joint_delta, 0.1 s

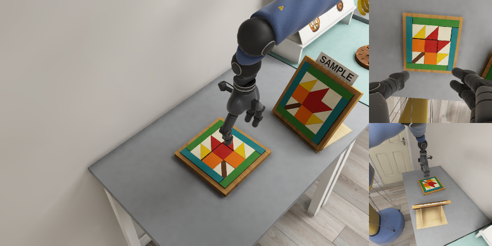R joints 119 33 -117 121 -69 15 -96, 649 -130 195, 0 0 -100, 2 -100 0, 90, tips 0 -57 177, 15 56 178, -15 55 178. Torso joints 715. Base. Camera 203 460 1045, 52 -43 -74, -68 -73 -6

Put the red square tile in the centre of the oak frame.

done
